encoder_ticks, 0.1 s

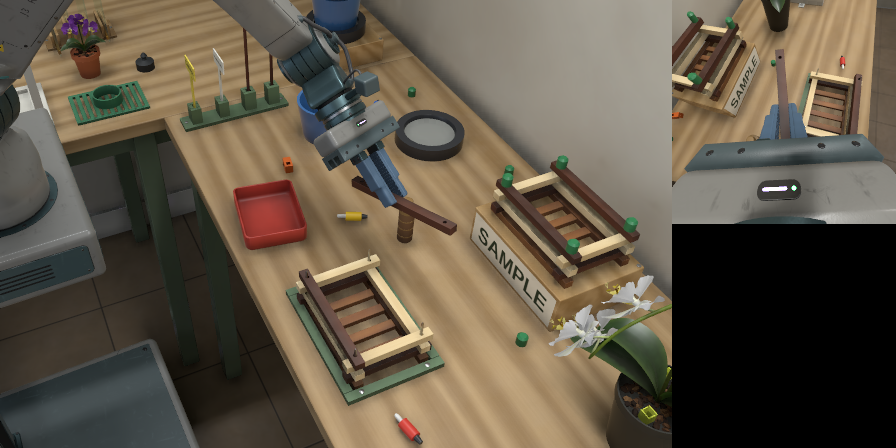R joints 38 35 27 114 -95 51 -50, 555 -291 156, 23 -71 -66, -95 -31 1, 13. Torso joints 539. Base. Camera 129 -933 828, 34 64 -69, 89 -46 1
2485,2446,2359,3340,965,2633,1481,13,539,0,0,2048

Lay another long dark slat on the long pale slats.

2509,2468,2340,3314,1033,2645,1478,1,539,0,0,2048
